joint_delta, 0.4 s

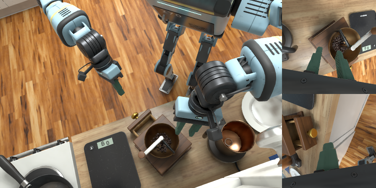R joints 131 44 -96 114 -87 56 -90, 513 -80 1002, 28 48 -83, -23 -81 -55, 0. L joints -17 142 60 99 109 -67 77, 572 193 1110, 39 -10 -91, 33 -91 24, 30. Torso joints 390. Camera 713 203 1739, -28 -26 -92, -45 89 -12

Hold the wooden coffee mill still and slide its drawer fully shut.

R490502498503478478516500 L495500496503486515513500
